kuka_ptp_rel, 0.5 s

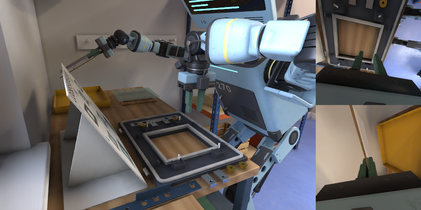R joints 126 75 -77 91 -108 46 -69, 668 -512 237, 88 1 -48, -48 0 -88, 4. L joints 148 40 -99 124 109 -86 -9, 409 143 131, 1 0 -100, -100 0 -1, 31. Torso joints 310. Base. Camera 767 663 372, -37 -86 -35, -92 40 1

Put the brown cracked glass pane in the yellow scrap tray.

R: PTP_REL {A1 0.02, A2 0.05, A3 0.01, A4 0.09, A5 -0.02, A6 0.03, A7 0.04}
R: GRIP(0.0)
L: PTP_REL {A1 0.03, A2 0.03, A3 0.02, A4 0.07, A5 0.01, A6 0.00, A7 0.04}
SET_base({forward 5.3, left -55.0, turn_left -0.60})
